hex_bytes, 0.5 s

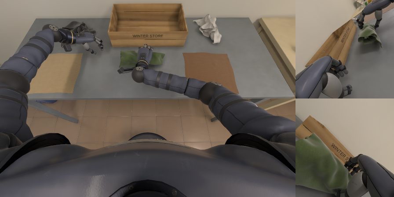R -17 534 512, 18 80 57, 1 -58 81, 59, tips 15 10 125, 21 83 126, 4 83 125, -13 77 122, -27 80 109. L -306 528 561, 20 97 13, -81 24 -54, 30, tips 15 -24 124, 21 -69 125, 4 -70 125, -13 -70 122, -28 -72 110. Base. Head 0 66. Camera 597, 0 91 41, 100 0 0

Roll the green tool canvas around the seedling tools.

7FF6DC7E88548297F28B7800800800800800800800800800800800800800800800800800800800800800AFC800800800800800800800800800800800800800800800800800800800800
